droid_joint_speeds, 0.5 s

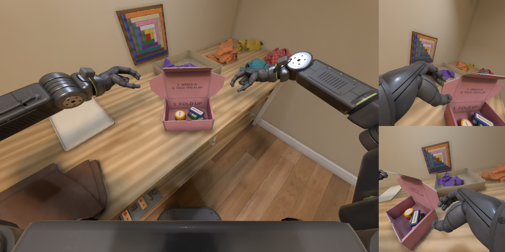R joints 84 56 -82 79 136 -54 2, 581 -195 964, -30 72 -63, 93 38 -1, 32, tips 13 17 104, 20 62 105, 5 61 105, -8 34 55, -18 33 51. L joints 79 77 -78 122 61 -23 91, 537 190 1018, 28 -81 -51, -96 -20 -19, 32, tips 12 -17 104, 20 -61 105, 6 -61 105, -9 -33 56, -18 -32 50. Torso joints 616. Base. Head 0 52. Camera 128 0 1279, 61 0 -79, 0 -100 0

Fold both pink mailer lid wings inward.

[0.08, 0.08, -0.21, 0.28, -0.14, 0.74, 0.61, 0.60, 0.000, 0.000, 0.000, 0.000, 0.000, 0.000, 0.000, 0.000, 0.000, 0.000, 0.000, 0.000, 0.000, 0.000, 0.000, -0.18, -0.51, 0.17, -0.90, 1.59, -0.39, -1.63, 0.61, 0.000, 0.000, 0.000, 0.000, 0.000, 0.000, 0.000, 0.000, 0.000, 0.000, 0.000, 0.000, 0.000, 0.000, 0.000, 0.000, 0.000, 0.000, 0.000, 0.00, 0.00]
